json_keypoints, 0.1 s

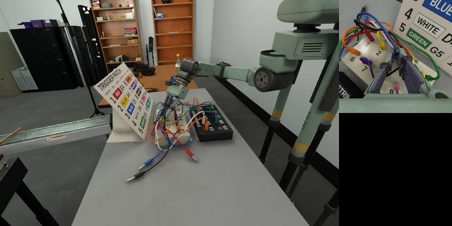R 683 125 81, 39 54 -75, 81 -59 0, 13. Base. Camera 502 750 447, 22 -84 -49, -97 -22 -6
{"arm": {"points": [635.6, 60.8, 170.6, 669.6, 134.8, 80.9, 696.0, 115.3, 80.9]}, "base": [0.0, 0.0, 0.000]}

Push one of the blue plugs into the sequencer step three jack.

{"arm": {"points": [635.2, 60.1, 189.8, 674.8, 131.0, 100.9, 690.9, 119.1, 100.9]}, "base": [-0.3, 0.0, 0.000]}
